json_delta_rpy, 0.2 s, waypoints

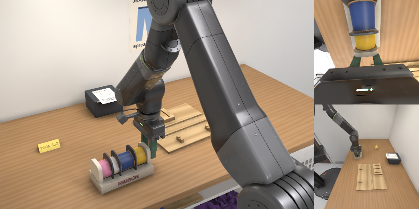R 481 -308 57, 0 0 -100, 85 -52 0, 34. Camera 60 507 737, 38 -79 -49, -90 -44 1

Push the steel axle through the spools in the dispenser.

{"arm": {"position": {"x": -1.2, "y": -2.9, "z": 6.0}, "rotation": {"roll": 0.0, "pitch": 0.0, "yaw": 0.1}}}
